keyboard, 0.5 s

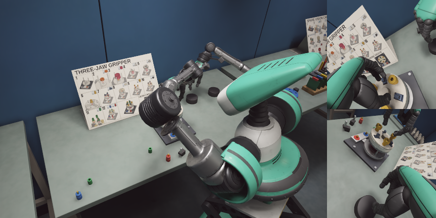R 184 726 1122, 0 100 0, -77 0 -64, 21, tips 15 22 124, 15 72 126, 6 44 74, -10 40 66, -21 39 59. L 74 666 940, 1 100 0, 63 -1 -77, 36, tips 15 -21 124, 24 -72 125, 6 -72 125, -10 -40 66, -22 -39 59. Base. Camera 840, 1 62 78, 100 -2 0

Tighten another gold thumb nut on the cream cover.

L> f3 w14 q35 x1
